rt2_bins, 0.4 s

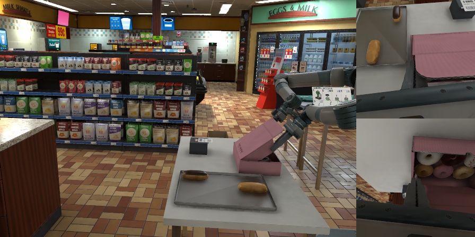R 606 -143 146, 65 1 -76, 6 100 7, 2. L 606 144 144, 65 -2 -76, 5 -100 7, 2. Base. Camera 983 1612 630, 7 -97 -23, -100 -8 2

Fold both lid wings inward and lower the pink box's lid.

0 128 127 128 128 128 129 219 128 127 128 128 128 128 246 128 128 128
